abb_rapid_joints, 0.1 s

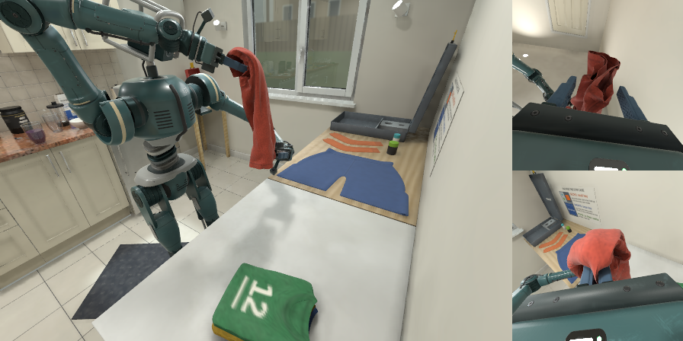R joints 169 21 -134 114 -55 12 34, 437 36 1392, 64 64 -42, 71 -70 1, 5. L joints 40 46 -60 88 5 54 58, 486 94 1104, 16 -91 37, 98 18 1, 75. Torso joints 479. Base. Camera 886 -539 1460, -51 70 -49, 82 57 -3
T_ROB_R: MoveAbsJ [169.4,20.8,-133.8,114.3,-54.7,11.6,33.7], vmax, fine, tool0;
T_ROB_R: g_MoveTo 4.7;
T_ROB_L: MoveAbsJ [40.2,46.3,-59.8,88.2,4.6,53.9,58.2], vmax, fine, tool0;
T_ROB_L: g_MoveTo 75.1;
Set_torso [479.1];
Set_base [0.0,0.0,0.0];

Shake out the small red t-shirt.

T_ROB_R: MoveAbsJ [169.6,20.7,-134.0,114.3,-54.7,11.5,34.0], vmax, fine, tool0;
T_ROB_R: g_MoveTo 2.5;
T_ROB_L: MoveAbsJ [40.6,46.3,-60.2,87.5,4.3,55.0,58.7], vmax, fine, tool0;
T_ROB_L: g_MoveTo 72.1;
